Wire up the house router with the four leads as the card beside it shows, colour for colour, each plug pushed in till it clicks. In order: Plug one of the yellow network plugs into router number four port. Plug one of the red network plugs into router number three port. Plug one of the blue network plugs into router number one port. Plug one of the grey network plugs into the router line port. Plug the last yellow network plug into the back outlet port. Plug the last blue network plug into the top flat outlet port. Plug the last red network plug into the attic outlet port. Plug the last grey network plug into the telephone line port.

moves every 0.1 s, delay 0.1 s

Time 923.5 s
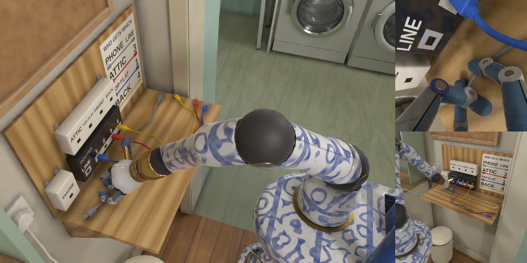C547 R433703383424564513563577489030t500529602i518509646m482509646e525603340

R511496496
R504490498
R500484500500498500500
R498484498500491501500
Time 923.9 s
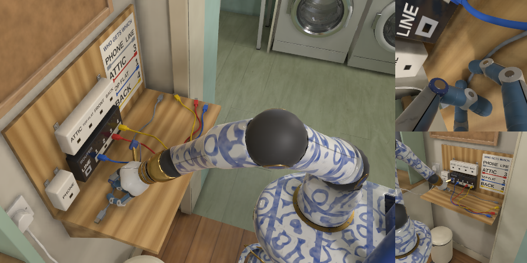C547 R436700382424564513563577489031t500529602i518510646m482510646e529600341

R498488495500484501500
R496493493499477502500
R496496491499472502500
R496499491499470503500e484506525
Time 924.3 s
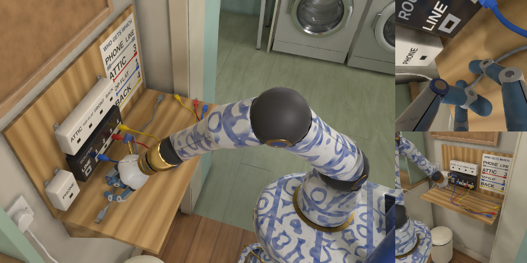C547 R435696380422563494562578505031t500529602i518510646m482511646e527597352

R496499490499470503500e481511522
R496500490499470502500e480515521
R496501491499472502500
R498503495499481502500
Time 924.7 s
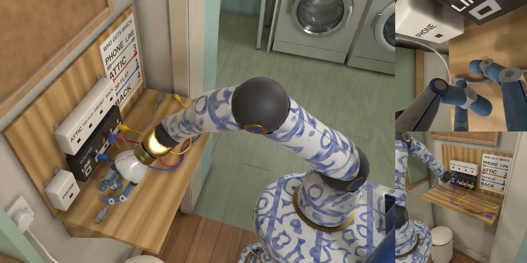C547 R433696374431560459551580531031t500529602i518510646m482511646e520602360

R499504498499490501500
R500503499
hold
hold
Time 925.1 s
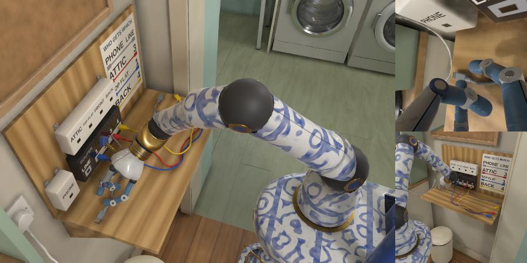C547 R433697373435559452548581535031t500529602i518510646m482511646e518604362

hold
R500502497500495500500
R500504492499489500500
R500507487498482500500
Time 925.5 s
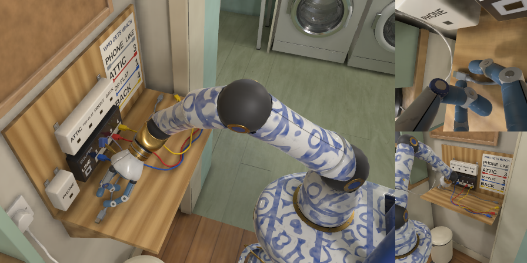C547 R433698371438559447545581538031t500529602i518510646m482511646e516606363

R500508484498478500500
R500510486499482500500
R499510491499489500500
R499507494
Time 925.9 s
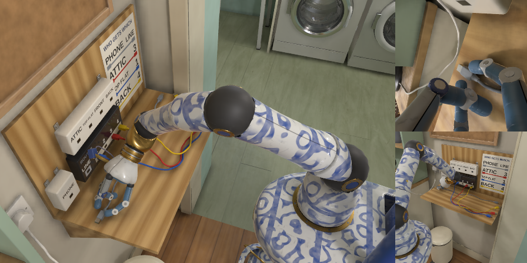C547 R434702365453558433535582546031t500529602i518510646m482511646e511613367

R499505497
Re498503497
hold
hold
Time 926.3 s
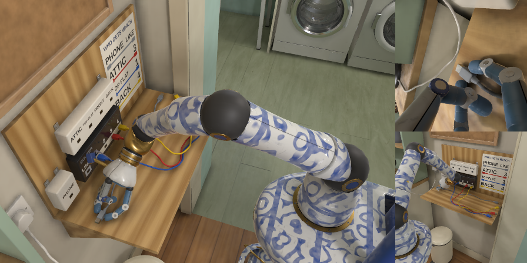C547 R433703365454557432535582546031t500529602i518510646m482511646e510614366

hold
Ri488493496m512493497
Ri484491491m516491491
Ri484491491m516491491
R500500500i483493490m517493490
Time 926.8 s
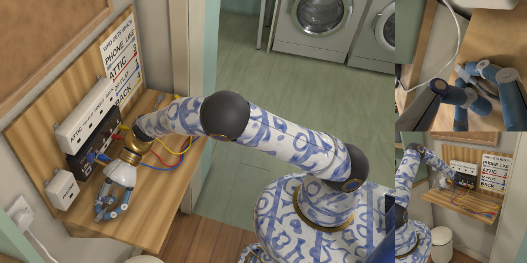C547 R433703365454557432535582546021t500529602i513504644m487504644e510614366

Ri482496490m519497490
Ri481498490m520499490
Rt500499499i481499490m519500490
Rt500499498
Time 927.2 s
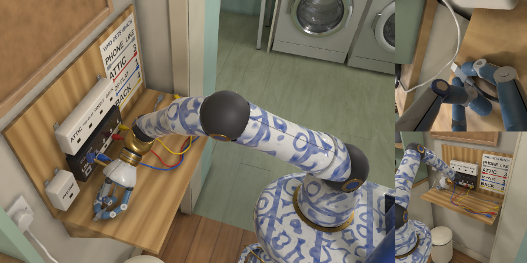C547 R433703365454557432535582546020t500528602i512503643m487503643e510614366

Rm519499490
hold
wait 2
R500497500
R501494501
